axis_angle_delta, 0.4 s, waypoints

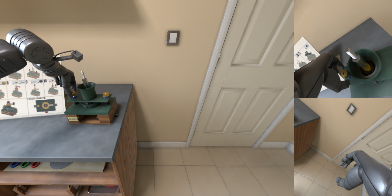R 403 -321 304, 0 0 -100, 100 1 0, 36, tips 15 21 124, 23 72 125, 6 72 126, -10 40 66, -21 39 60. L 645 336 134, -1 4 -100, -97 -26 0, 23, tips 15 -20 124, 15 -73 126, 6 -44 73, -10 -41 64, -22 -40 57. Base. Head 0 17. Camera 217 0 364, 85 0 -52, 0 -100 0

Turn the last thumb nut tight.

right position: 0.0 0.1 0.0; gripper: 3.5; thumb: 0.0 0.0 0.0; ring: 0.0 0.0 -0.1; little: 0.1 0.0 0.0
left position: -2.2 -2.5 0.0; rotation: -0.95 -0.24 -0.20 2.2; gripper: 2.3; thumb: 0.0 0.0 0.0; index: 0.0 0.0 0.0; middle: 0.0 0.0 0.0; ring: 0.0 0.1 0.2; little: 0.0 0.0 0.2
base: 0.0 0.0 0.0
head: 0.1 0.2
